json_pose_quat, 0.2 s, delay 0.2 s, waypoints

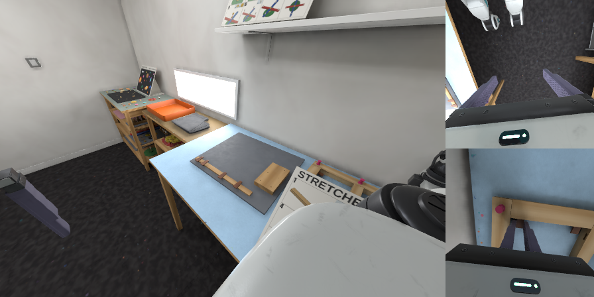R -119 -788 824, 1 0 -100, 3 100 0, 21. L 426 113 1087, 0 0 -100, 0 100 0, 128. Base. Head -45 35. Camera 132 -62 1351, 58 -58 -57, -71 -71 0
{"right": {"position": [-0.119, -0.788, 0.824], "rotation": [0.003, 0.016, 1.000, 0.000], "gripper": 0.021}, "left": {"position": [0.426, 0.113, 1.087], "rotation": [0.001, 0.000, 1.000, 0.000], "gripper": 0.128}, "base": [0.000, 0.000, 0.000], "head": [-0.784, 0.611]}

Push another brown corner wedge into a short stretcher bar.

{"right": {"position": [-0.124, -0.788, 0.824], "rotation": [0.003, 0.016, 1.000, -0.001], "gripper": 0.018}, "head": [-0.769, 0.612]}
